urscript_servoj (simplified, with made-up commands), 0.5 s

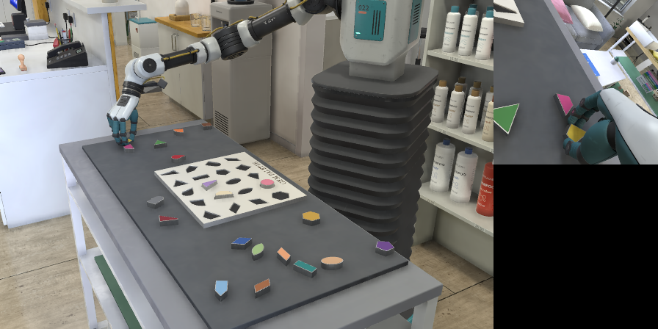R joints 9 61 65 81 -53 -36, 415 -635 830, 0 0 -100, 99 12 0, 21, tips 15 29 124, 23 64 125, 7 66 125, -10 40 62, -21 40 56. Torso joints 359. Base. Camera 1508 489 1426, -77 -48 -41, -53 85 0
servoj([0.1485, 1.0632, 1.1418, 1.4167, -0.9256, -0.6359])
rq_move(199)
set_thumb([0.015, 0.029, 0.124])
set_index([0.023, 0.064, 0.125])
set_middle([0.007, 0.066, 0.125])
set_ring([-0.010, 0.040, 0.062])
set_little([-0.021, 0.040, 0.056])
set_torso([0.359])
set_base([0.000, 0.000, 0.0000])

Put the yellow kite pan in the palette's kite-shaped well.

servoj([0.0770, 1.1478, 1.2280, 1.5051, -0.9120, -0.6036])
rq_move(240)
set_thumb([0.016, 0.042, 0.121])
set_index([0.023, 0.059, 0.124])
set_middle([0.006, 0.060, 0.123])
set_ring([-0.010, 0.041, 0.057])
set_little([-0.021, 0.040, 0.052])
set_base([0.000, 0.000, 0.0001])
